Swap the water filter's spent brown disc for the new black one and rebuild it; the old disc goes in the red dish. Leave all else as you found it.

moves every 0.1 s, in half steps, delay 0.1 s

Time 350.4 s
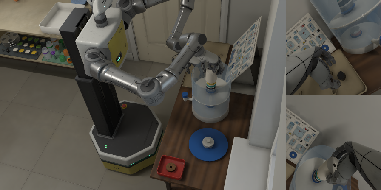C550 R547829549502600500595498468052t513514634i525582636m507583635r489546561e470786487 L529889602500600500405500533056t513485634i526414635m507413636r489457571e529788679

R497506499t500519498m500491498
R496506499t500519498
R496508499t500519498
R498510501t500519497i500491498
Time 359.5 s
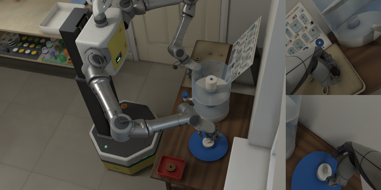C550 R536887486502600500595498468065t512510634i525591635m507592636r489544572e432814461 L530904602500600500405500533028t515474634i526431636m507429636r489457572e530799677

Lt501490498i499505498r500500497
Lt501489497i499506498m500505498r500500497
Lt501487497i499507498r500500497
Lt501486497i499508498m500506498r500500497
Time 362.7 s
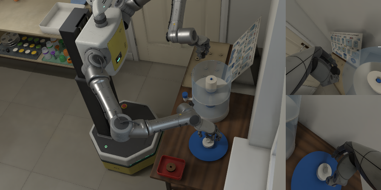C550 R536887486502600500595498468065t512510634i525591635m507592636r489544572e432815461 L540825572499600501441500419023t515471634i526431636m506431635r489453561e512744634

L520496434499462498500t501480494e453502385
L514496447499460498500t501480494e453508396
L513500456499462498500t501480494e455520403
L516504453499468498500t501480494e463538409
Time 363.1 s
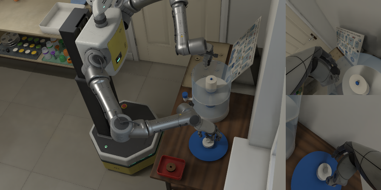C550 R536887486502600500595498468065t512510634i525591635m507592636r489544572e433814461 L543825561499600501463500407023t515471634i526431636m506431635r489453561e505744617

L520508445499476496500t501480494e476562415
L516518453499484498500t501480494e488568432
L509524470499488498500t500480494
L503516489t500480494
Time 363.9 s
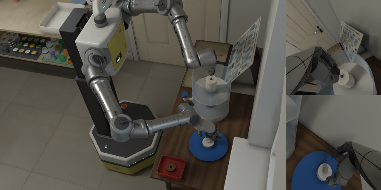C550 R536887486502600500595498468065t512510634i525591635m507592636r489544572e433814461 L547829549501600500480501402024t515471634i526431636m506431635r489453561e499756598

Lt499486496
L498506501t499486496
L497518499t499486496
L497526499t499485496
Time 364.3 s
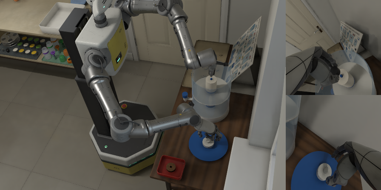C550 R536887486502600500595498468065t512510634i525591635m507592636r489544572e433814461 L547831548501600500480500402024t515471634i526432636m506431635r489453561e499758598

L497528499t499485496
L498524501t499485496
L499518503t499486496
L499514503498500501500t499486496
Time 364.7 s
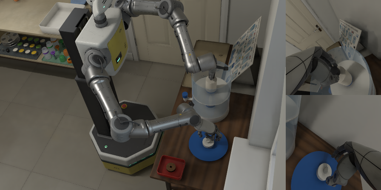C550 R536887486502600500595498468065t512510634i525591635m507592636r489544572e433814461 L547836548501600500480501402024t515471634i526431636m506431635r489453561e499760597

L497514503t499485496
L497514503t499485497
L497514503t499486497
L499510503t499484496
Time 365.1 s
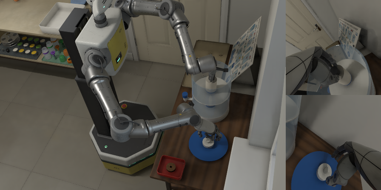C550 R536887486502600500595498468065t512510634i525591635m507592636r489544572e433814461 L547839548500600500480500402024t515471634i526432636m506431635r489453561e500762597

L499510503t500482495i498509497m500507498
Lt500480494i498510497m500508497
Lt500479493
Lt500479494i498510497
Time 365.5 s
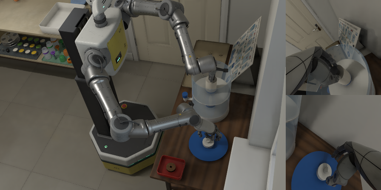C550 R536887486502600500595498468065t512510634i525591635m507592636r489544572e433814461 L547839547501600500480500402023t515471634i526432635m506431634r489453561e500763596

L497494505t500479494
L497470505t500479494
L497452503t500479494
L497444503t499486496i498508497m500505498r500500499
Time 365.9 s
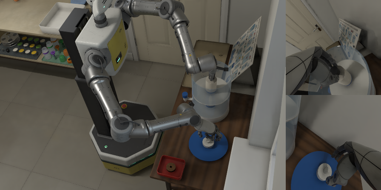C550 R536887486502600500595498468065t512510634i525591635m507592636r489544572e433814461 L547836547500600500480500402023t515471634i526432636m507431635r489453561e500761597

L497458505t499486496e489494491
L497478505t499485496
Lt499485496i499508498
Lt499485496
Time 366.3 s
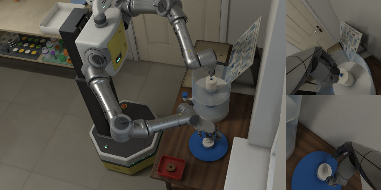C550 R536887486502600500595498468065t512510634i525591635m507592636r489544572e433815461 L547829548500600500480500402024t515471634i525431635m507431635r489453560e498757597

Lt499486496
Lt499486496
Lt499486496
L496498506t499486496
Lt499486496
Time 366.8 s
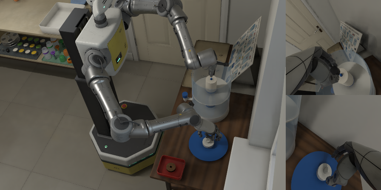C550 R536887486502600500595498468065t512510634i525591635m507592636r489544572e433814461 L547829548500600500480500402024t515471634i526431636m507430635r489453560e498757597

L497498505t499486496
Lt498486496
Lt498486496
L497500505t498486496
L499512504t498486496
L499524503t498486496
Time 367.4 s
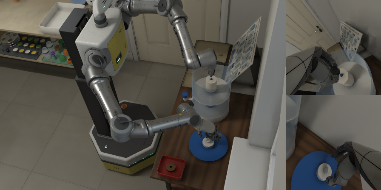C550 R536887486502600500595498468065t512510634i525591635m507592636r489544572e433814461 L547829548500600500480500402024t515471633i526431636m507430635r489453560e498757598

L499530503t498486496
L499526503t498486496
L497520505t498486496
L497516503t498486496
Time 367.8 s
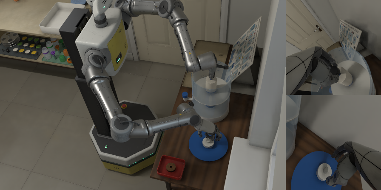C550 R536887486502600500595498468065t512510634i525591635m507592636r489544572e433814461 L547836548500600500480500402024t515471633i526431636m507430635r489453560e500760597

L499514503t498486496
L499514503t498486496
L497514505t498486496
L497512505t498486496
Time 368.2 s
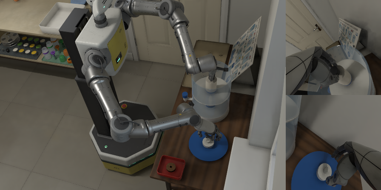C550 R536887486502600500595498468065t512510634i525591635m507592636r489544572e433814461 L547838548500600500480500402024t515471633i526431636m507430635r489453560e500762597

Lt498486497
L499504503t498484496i498510497m500507498
Lt498485496i498509497
Lt498483496i498510497m500508498
Lt499480494i498512496m500509497
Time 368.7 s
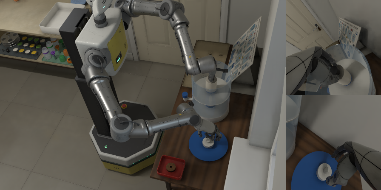C550 R536887486502600500595498468065t512510634i525591635m507592636r489544572e433814461 L547840548500600500480500402023t515470634i526431635m507430635r489453560e500763597

L498502501t499480494
L498504501t499480494
Lt498480494
Lt498480494
Lt498480494
Lt498480494
Lt498480494
Lt498480494
L499504503500502500500t498480494
L499504503500516500500t498480494
L498504501500534500500t498480494
L501504502500566500500t498480494e503458528
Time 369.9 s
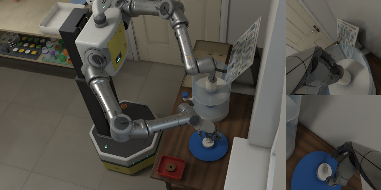C550 R536887486502600500595498468065t512510634i525591635m507592636r489544572e433815461 L547840548501600500473501404023t515470634i526431635m507430635r489453560e500762597

L501504502498596501500t498480494
L499504503498612501500t498480494
L499504503498616501500t498480494e522446579
L500504500500616500500t498480494
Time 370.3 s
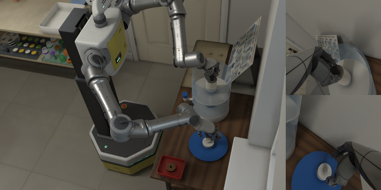C550 R536887486502600500595498468065t512510634i525591635m507592636r489544572e433815461 L547840548501600500419501441023t515470634i525432635m507431635r489453560e502750607

L498504501500616500500t498479494i498511497
L498502501499614503500t498479494i499510497e545490603
L498504501499616503500t498479494
L496504501498616501500t498479494e544518601
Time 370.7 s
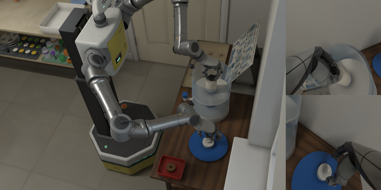C550 R536887486502600500595498468065t512510634i525591635m507592636r489544572e433815461 L547840548500600501402500518023t515471634i526432635m507431635r489453560e509743626

L496504501496612501500t498479493
L497504503496594501500t498479493
L497504503499576503500t498479493e508502523
L497504503501564502500t498479494
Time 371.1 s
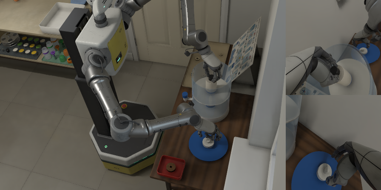C550 R536887486502600500595498468065t512510634i525591635m507592636r489544572e432815461 L547841548500600500438500578023t515471633i526432635m507431635r489453560e515746643

L498502501498558501500t498479494e479476469
L498502501498550501500t498479494e500504487
L498504501498542501500t498479494
L499504503500538500500t498478494m500506498
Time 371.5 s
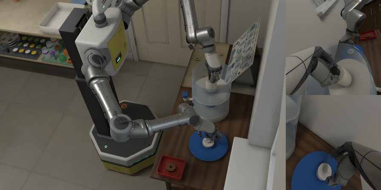C550 R536886486502600500595498468065t512510634i525591635m507592636r489544572e433814461 L547841547500600500475500597023t515472634i526433635m507432634r489453560e515745644

L499502503500538500500t498478494
L499502503500540500500t498478494
L498504501500546500500t498478494
L499504503500570500500t498478494e539614504
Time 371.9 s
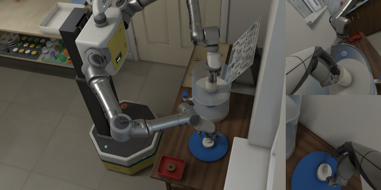C550 R536887486502600500595498468065t512510634i525591635m507592636r489544572e433814461 L547840548500600500499500600023t515472634i526433635m507432635r489453560e523757651

L499504503501592502500t498478494
L499504503501608502500t498478494e520614432
L499504503501614502500t498478493
L498504501501616502500t498479493m500507497e480558363
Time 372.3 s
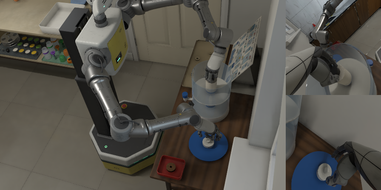C550 R536887486502600500595498468065t512510634i525591635m507592636r489544572e432815461 L547840548501600500560499580023t515471634i526432635m507431635r489453560e529778647

L498504501501608504500t498479493m500508497
L496502501501570502500t497480494i497511497
L496502501503530501500t497480494
L497502503502506499500t498479494
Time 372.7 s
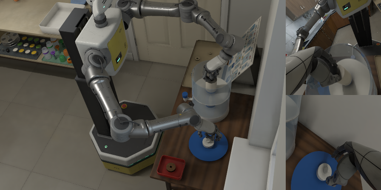C550 R536887486502600500595498468065t512510634i525591635m507592636r489544572e433814461 L547841548499600499595501532023t515471633i526432635m507431635r489453560e524787625

Lt498479494
Lt498479494
L497498503500500500500t498479494
Lt498479494
Lt498479494
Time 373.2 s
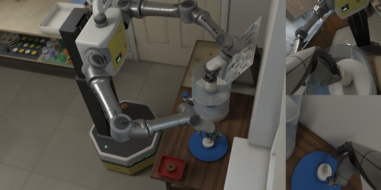C550 R536887486502600500595498468065t512510634i525591635m507592636r489544572e432814461 L546840548499600500595501531023t515471634i525432635m507431635r489453560e524787624

Lt498479494
L497498503t498479494
Lt498479494
Lt498479494
Lt497479494
Lt497479494
Lt497479494
Lt497479494
Lt497479494
Lt497479494
Lt498488497i499506498m500504498
L498502501t500499500i500501500m500501500
Lt500501500i500499500m500499500
L498502501499498498500
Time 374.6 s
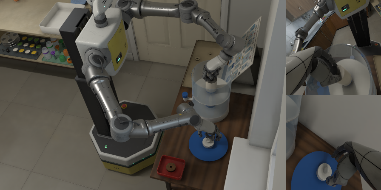C550 R536887486502600500595498468065t512510634i525591635m507592636r489544572e432814461 L546841548499600500595501531025t515472634i526431636m507430635r489453560e524787623

Lt500500499i500499500m500499500
L497500503500496500500t500501500i500499500m500499500
L497498505500476500500t499504500i499496500m500496500
L499498503500434500500t499508500i499489499m500491500r500502505
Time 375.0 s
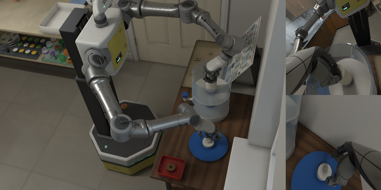C550 R536887486502600500595498468065t512510634i525591635m507592636r489544572e432814461 L547841548500600500595500532028t515473634i526429636m507429635r489453560e524787624

L499498504500398500500t499508500m500491500r500503507e529474617
L498496507498384501500t499504500i500494500r500503507
L496494506497386499500t500499500r500501506e502428601
L496496501496394499500r500500505e486406564
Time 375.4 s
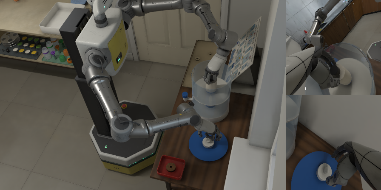C550 R536887486502600500595498468065t512510634i525591635m507592636r489544572e432814461 L547841548500600502559498581046t513481634i525419635m507420635r489456566e529781644

L496496499496404499500
L496496501496422499500
L497496503497440499500e456398468
L499498504497448499500
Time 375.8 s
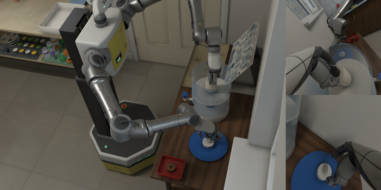C550 R536887486502600500595498468065t512510634i525591635m507592636r489544572e432814461 L547841547499600501496499600044t514479634i525419636m507419635r489456571e524759651

L499496504499450498500e452424451
L495498504500448500500e487482487
L495502504500428500500e522536516
L502502506497404499500
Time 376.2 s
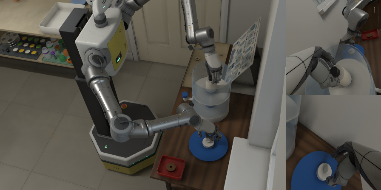C550 R536887486502600500595498468065t512510634i525591635m507592636r489544572e433814461 L546840547499600501460499592044t514479634i525419636m507419635r489456571e515745645

L503496503497390497500e500514456
L497494499499386498500
L495496497501384497500e466488393
L496498501502382499500
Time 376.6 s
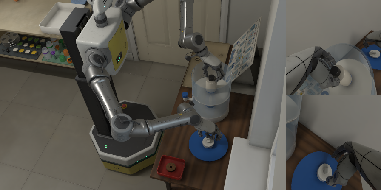C550 R536887486502600500595498468065t512510634i525591635m507592636r489544572e432814461 L547841548499600499409500541044t514479634i525419636m507419635r489456571e516748639

L499498503502382499500e458510381
L497498505504382499500
L495498504504382501500
L494498502503382501500e468560397
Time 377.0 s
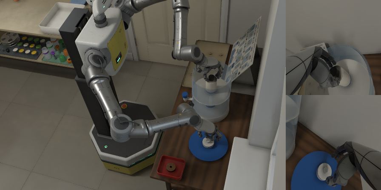C550 R536887486502600500595498468065t512510634i525591635m507592636r489544572e433814461 L548840548501600499413500451044t514479634i525419636m507419635r489456571e507751613

L495500504503384501500e465568400
L492498503503388501500
L490498501503424501500
L492500503
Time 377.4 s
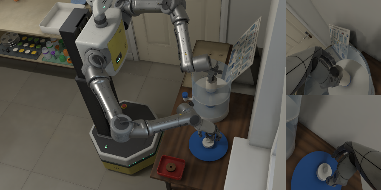C550 R536887486502600500595498468065t512510634i525591635m507592636r489544572e433815461 L548840548501600499467500406044t514479634i525419636m507419635r489456571e502760600

L496500506501494502500
hold
Li500502500m500501501
L497498503t501496501i500505500m500504501
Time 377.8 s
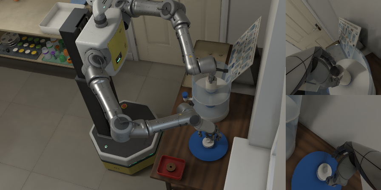C550 R536887486502600500595498468065t512510634i525591635m507592636r489544572e433815461 L547840548500600500481500402044t514479634i525419636m507419635r489456571e502764598

L498496507i500505500m500505500
L499494509i500505500m500506500
Lt501495500i500505500m500506500
Lt501494500i500505500m500505500
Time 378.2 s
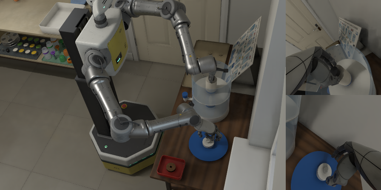C550 R536887486502600500595498468065t512510634i525591635m507592636r489544572e433815461 L547840549500600500480500402034t514475635i525425636m507425636r489456571e502763599

Lt500499500i500506500m500506500
Li500506500m500506500
Li500506500m500503500
Lt501493498i500502499m499502498
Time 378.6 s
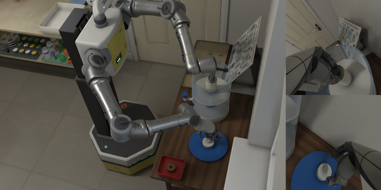C550 R536887486502600500595498468065t512510634i525591635m507592636r489544572e433815461 L547840548500600500480500402028t514474635i525431636m507430636r489456571e502763598

L499500503500502500500t502483496i499504498m499505497r500500498
Lt503476494i499507497m499508496r500500497
Lt502482496i499506498m500507498r500500497
L497496505500502500500t501484496i499507498r500500497
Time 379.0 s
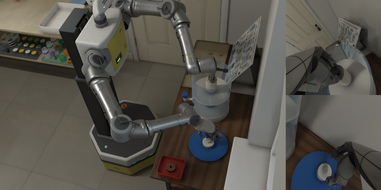C550 R536887486502600500595498468065t512510634i525591635m507592636r489544572e433815461 L547840548500600500480500402024t515472634i525432635m506431635r489456569e502763598

L497496505500510500500t501484496r500500497
L499498504500546500500t501483496m500508497r500500497e499470517
L499498504497586499500t501484496m500507497r500499497
L499496504497610499500t501483496r500499497
